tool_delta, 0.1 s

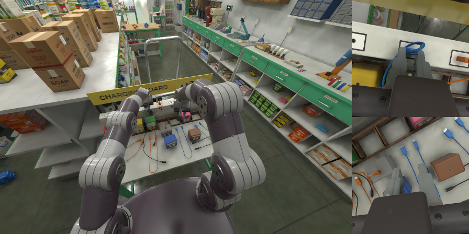R 35 545 520, 0 94 35, 100 0 -1, 26. L -215 596 646, -15 86 50, 96 0 29, 16. Base. Camera 775, 0 74 67, 100 0 0

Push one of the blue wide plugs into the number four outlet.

R500500500500500500500 L496499508500499500484 B500500500
